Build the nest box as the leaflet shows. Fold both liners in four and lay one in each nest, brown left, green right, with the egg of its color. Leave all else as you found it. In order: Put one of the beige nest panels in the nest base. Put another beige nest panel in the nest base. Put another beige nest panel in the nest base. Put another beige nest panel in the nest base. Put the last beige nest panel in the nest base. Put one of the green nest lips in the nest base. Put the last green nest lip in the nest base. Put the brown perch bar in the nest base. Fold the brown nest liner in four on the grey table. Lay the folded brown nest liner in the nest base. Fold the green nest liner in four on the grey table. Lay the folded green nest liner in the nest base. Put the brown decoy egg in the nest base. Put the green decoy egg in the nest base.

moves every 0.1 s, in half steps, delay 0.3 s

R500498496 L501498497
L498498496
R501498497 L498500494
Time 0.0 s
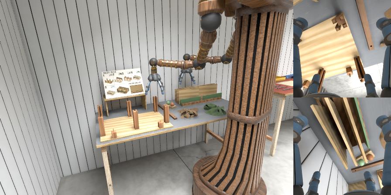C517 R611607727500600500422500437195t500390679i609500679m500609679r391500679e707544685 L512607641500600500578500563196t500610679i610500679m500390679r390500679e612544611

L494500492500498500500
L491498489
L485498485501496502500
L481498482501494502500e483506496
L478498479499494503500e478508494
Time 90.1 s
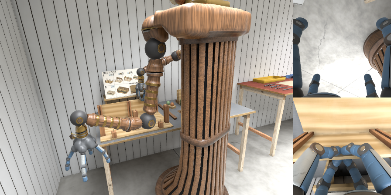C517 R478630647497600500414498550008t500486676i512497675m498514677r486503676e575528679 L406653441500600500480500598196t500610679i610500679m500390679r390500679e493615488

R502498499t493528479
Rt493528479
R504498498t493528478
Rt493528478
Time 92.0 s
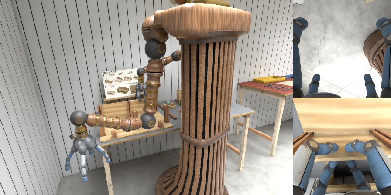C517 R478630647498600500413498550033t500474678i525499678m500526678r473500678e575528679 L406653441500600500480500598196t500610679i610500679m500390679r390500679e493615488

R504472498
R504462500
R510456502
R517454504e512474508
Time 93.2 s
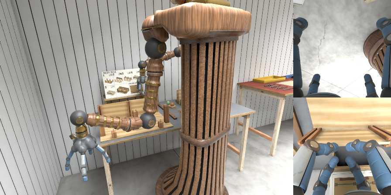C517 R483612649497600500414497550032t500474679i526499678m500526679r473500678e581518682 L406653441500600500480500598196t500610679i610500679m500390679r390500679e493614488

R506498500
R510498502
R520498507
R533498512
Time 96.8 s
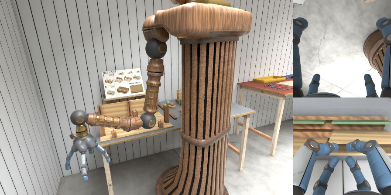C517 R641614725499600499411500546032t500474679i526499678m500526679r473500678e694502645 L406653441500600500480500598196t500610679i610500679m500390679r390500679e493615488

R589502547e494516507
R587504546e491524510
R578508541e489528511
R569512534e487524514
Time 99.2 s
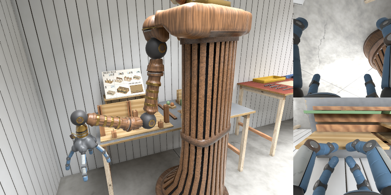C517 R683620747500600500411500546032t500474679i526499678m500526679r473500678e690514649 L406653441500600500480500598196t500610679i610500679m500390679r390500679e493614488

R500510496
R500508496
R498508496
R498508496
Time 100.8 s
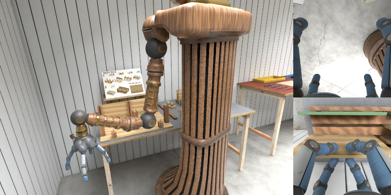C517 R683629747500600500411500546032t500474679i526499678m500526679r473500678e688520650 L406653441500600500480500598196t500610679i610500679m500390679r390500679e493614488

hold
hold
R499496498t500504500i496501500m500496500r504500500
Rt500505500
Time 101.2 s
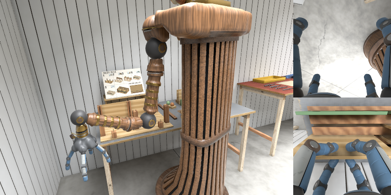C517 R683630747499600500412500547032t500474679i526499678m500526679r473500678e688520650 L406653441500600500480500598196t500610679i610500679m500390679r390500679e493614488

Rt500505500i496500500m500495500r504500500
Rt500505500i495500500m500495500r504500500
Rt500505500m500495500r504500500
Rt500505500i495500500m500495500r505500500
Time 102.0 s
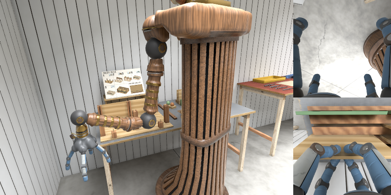C517 R683630747499600500412499547017t500483679i518500679m499519680r480501679e688520650 L406653441500600500480500598196t500610679i610500679m500390679r390500679e493614488

Rt500530479i461501467m501458467r541499468
Rt500529479i464504470m504461468
Rt500527481i467505474r537495471
Rt500527481m506462469r537494471
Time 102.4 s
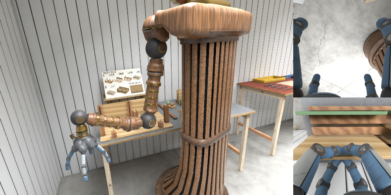C517 R683630747499600500412499547009t500486677i512497676m496515677r485503677e688520650 L406653441500600500480500598196t500610679i610500679m500390679r390500679e493614488

Rr537493471
Ri468506475
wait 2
R501494497i468507475m507462469r537492471
R501490497
R498480496t499527480i469508475r537491471
R498472496
R498466496
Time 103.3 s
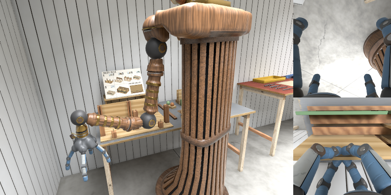C517 R683630747499600500412499547007t500487677i511497675m496514677r486504676e688520650 L406653441500600500480500598196t500610679i610500679m500390679r390500679e493614488

R498464496t499527480i469509475m508461468r537490470
R501456497
R501450497t499528480i469510476r537489471
R500440496e507466497
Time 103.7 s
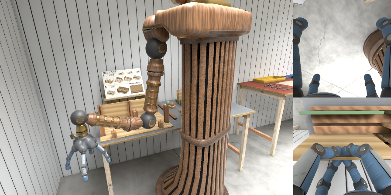C517 R683625747499600500412499547007t500487677i511497675m496514677r486504676e689517649 L406653441500600500480500598196t500610679i610500679m500390679r390500679e493614488

R500430496t499528480i469511476m508461468r536488471e507458497
R499422498e506454498
R499420498t499528480i469512476m509461468r536487471
R499420498
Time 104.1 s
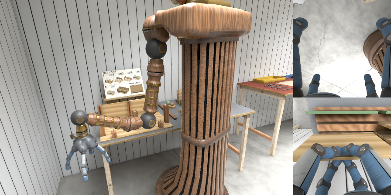C517 R683614747500600500412500547007t500487677i511497675m497514677r486504676e691511648 L406653441500600500480500598196t500610679i610500679m500390679r390500679e493615488

R500422496500500500500t499528479r536486470
R498422496t499528479i469513476e501458497
R498422496t499528479m510461467r536485470e498458501
R499426498t499528479i469514476e497462499
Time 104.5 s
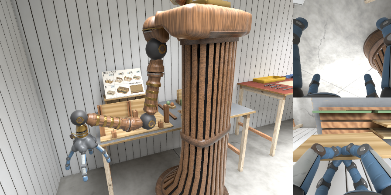C517 R683597747500600500412500547007t500487677i511497675m497514677r486504676e693502646 L406653441500600500480500598196t500610679i610500679m500390679r390500679e493615488

R500438496t499528479r536484470e497470499
R501458497t499528479e496480502
R501476497t498528479i470515476
Rt498528479r536483470
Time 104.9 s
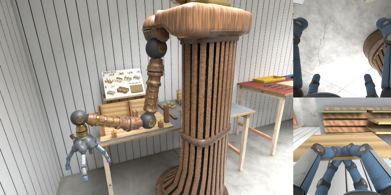C517 R683580747500600500412500547007t500487677i511497675m497514677r486504676e694491644 L406653441500600500480500598196t500610679i610500679m500390679r390500679e493614488

R498494496t498528479i470516476m511461467
Rt498528479
Rt498528479i470517477r536482470
Rt498528479
R498496496t498528479r536481470
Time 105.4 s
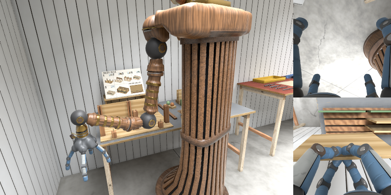C517 R683578747500600500412500547007t500487677i511497675m497514677r486504676e693489644 L406653441500600500480500598196t500610679i610500679m500390679r390500679e493614488

R495496493500498500500t498529479i470518477
R486496488500496500500t498529479
R478496483500494500500t498529478m512460466r536480470
R465496474500490500500t498529478i471519477
R450496465500486500500t498529478e509486485
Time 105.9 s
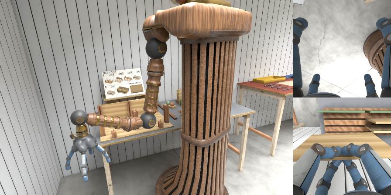C517 R682578746500600500411500546007t500487677i511497675m497514677r486504676e693489644 L406653441500600500480500598196t500610679i610500679m500390679r390500679e493614488

R439496458500482500500t498529478r536479470e508482483
R430494453500480500500t498529478i471520477m513460466e508482483
R423496450500478500500t498529478e507486486
R419496447498476501500t498529478r536478469e504486490
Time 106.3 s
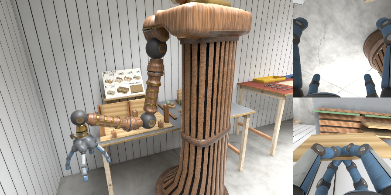C517 R673578741500600500407500538007t500487677i511497676m497514677r486504676e695487641 L406653441500600500480500598196t500610679i610500679m500390679r390500679e493614488

R421496447499476503500t498529478i471521477e503488492
R422496448499478503500t498529478r536477469e500488496
R419496447498478501500t498529478m514460465e496490502
R419496447500478500500t498529478e495492504
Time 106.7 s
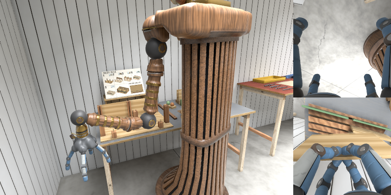C517 R654578729500600500402500519007t500487677i511497676m497514677r486503676e697483637 L406653441500600500480500598196t500610679i610500679m500390679r390500679e493614488

R419496447501476502500t497529478e495494504
R419496447499476503500t497529477e489492511
R419496447498478501500t497529478e488492514
R421496447498478501500t497529478e485494517
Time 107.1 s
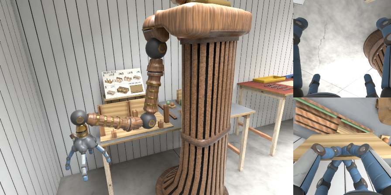C517 R639578719501600501400501504007t500487677i511497676m497514677r486503676e697481637 L406653441500600500480500598196t500610679i610500679m500390679r390500679e493614488

R421498447498476501500t497529478e484496520
R420496449498476501500t497529478m515460465r536477470e479496526
R420496449500478500500t497529478e479494526
R419498447501478502500t497529478e472500531
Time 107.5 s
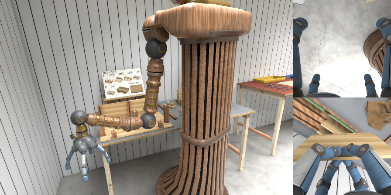C517 R621578708500600500401500487007t500487677i511497676m497514677r486503676e695479639 L406653441500600500480500598196t500610679i610500679m500390679r390500679e493615488

R421496447499478503500t497529478e470498532
R427496451498480501500t497529478
R456496469500486500500t497529477
R486498487t497530477m516460464
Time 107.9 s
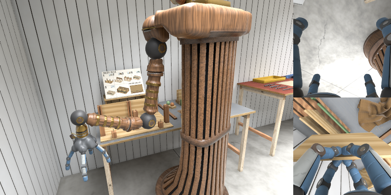C517 R603578697500600500405500469007t500487677i511497676m497514677r486503676e690478645 L406653441500600500480500598196t500610679i610500679m500390679r390500679e493615488

Rt497530477
Rt497530477r535477470
Rt497530477
Rt497530477m516459464
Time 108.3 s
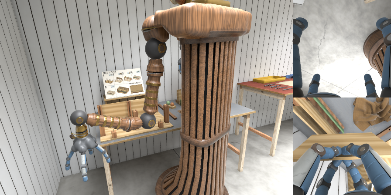C517 R595578692500600500408500462007t500487677i511497676m497514677r486504676e685477650 L406653441500600500480500598196t500610679i610500679m500390679r390500679e493615488

Rt497530477
R500498500t497530477
Rt497530477
Rt497530477
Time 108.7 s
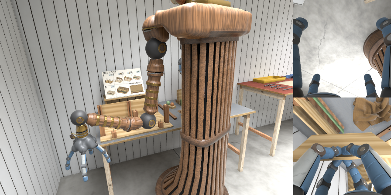C517 R595578692500600500408500462007t500487677i511497676m497514677r486503676e685477650 L406653441500600500480500598196t500610679i610500679m500390679r390500679e493615488

Rt497530477m517459464
Rt497530477
R482496484500496500500t497530477
R451496462500486500500t497530477e474500526
R431498445500480500500t496530477m517459463r535477471e461496536
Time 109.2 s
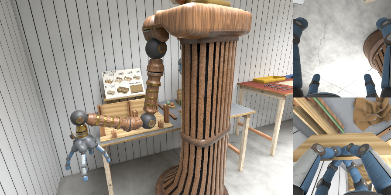C517 R595578693500600500408500462007t500487677i511497676m498514677r486504676e685478650 L406653441500600500480500598196t500610679i610500679m500390679r390500679e493615488

R426498438500480500500t496530477e455496538
R429498435500480500500t496530477e454500539
R433498433498480501500t496530477e452502540
R434498432498482501500t496530477m518459463e450502541
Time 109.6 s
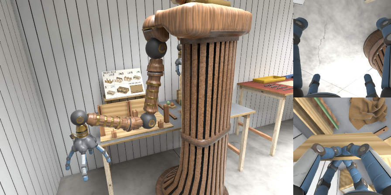C517 R584578684500600500412500452007t500487677i511497676m498514677r486504676e681477654 L406653441500600500480500598196t500610679i610500679m500390679r390500679e493614488

R434498432498482501500t496530477e442504542
R434500430498482501500t496530477e435504543
R434500430499482503500t496530476e430504540
R434498432499480503500t496530476r534477471
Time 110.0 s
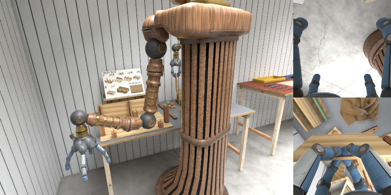C517 R567579668501600500421500439007t500487677i511497676m498514677r486504676e666477665 L406653441500600500480500598196t500610679i610500679m500390679r390500679e493615488

R434498432498480501500t496530476
R434500432498482501500t496530476e412508539
R434500432498482501500t496530476e406506535
R434500432498482501500t496530476e403510532
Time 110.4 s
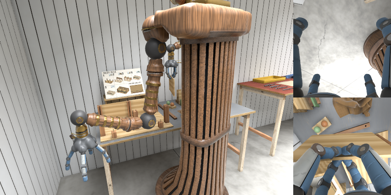C517 R552579653500600499431500428007t500487677i511497676m498514677r486504676e650479675 L406653441500600500480500598196t500610679i610500679m500390679r390500679e493615488

R437500433498482501500t496530476e401512527
R441500438499482503500t496530476e404514519
R445502443499484503500t496530476e410516514
R453506450499488503500t496530476e421512509
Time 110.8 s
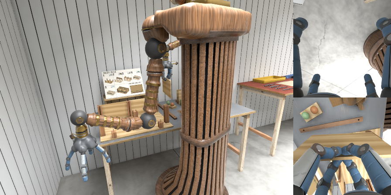C517 R539580640500600498440499420007t500487677i511497676m498514677r486504676e634480680 L406653441500600500480500598196t500610679i610500679m500390679r390500679e493614488

R461508460498492501500t496530476
R470508469500494500500t496530476
R480508478t496530476
R487508486t496530476
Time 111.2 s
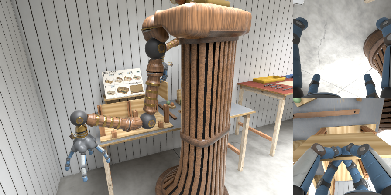C517 R526581628500600498450499414007t500487677i511497676m498514677r486504676e610482684 L406653441500600500480500598196t500610679i610500679m500390679r390500679e493614488

R494506492t496530476
R498502496t496530476
R501500497t496530476
Rt496530476
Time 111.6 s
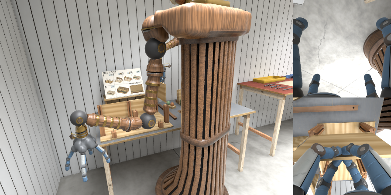C517 R522584624501600498451499413007t500487677i511497676m498514677r486504676e603485685 L406653441500600500480500598196t500610679i610500679m500390679r390500679e493614488

Rt496531476
Rt496531476
Rt496531476
Rt496531476
Rt496531476
Rt496531476
R504498500t496531476
Rt496531475
Rt496531475
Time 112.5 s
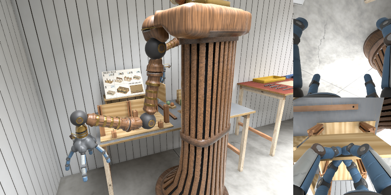C517 R522584624500600498451499413007t500487677i511497676m498514677r486504676e603485685 L406653441500600500480500598196t500610679i610500679m500390679r390500679e493614488

R504498498t496531475
Rt496531475
Rt496531475
Rt496531475
R504500500t496531475
R504502500498500501500t496531475
R504506500t496531475
R503506501500502500500t496531475
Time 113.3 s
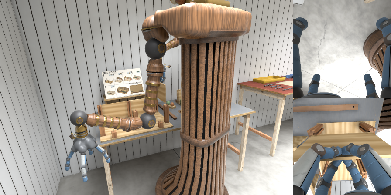C517 R522584624500600498451499413007t500487677i511497676m498514677r486504676e603485685 L406653441500600500480500598196t500610679i610500679m500390679r390500679e493614488

R503506501t495531475
Rt495531475
R502500499499500503500t495531475
Rt495531475
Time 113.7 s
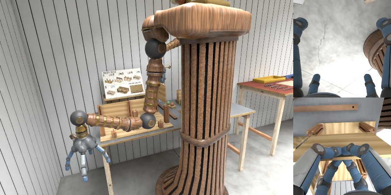C517 R523586625500600498450498413007t500487677i511497676m498514677r486504676e604486685 L406653441500600500480500598196t500610679i610500679m500390679r390500679e493614488

R504498500t495531475
Rt495531475
Rt495531475
Rt495531475
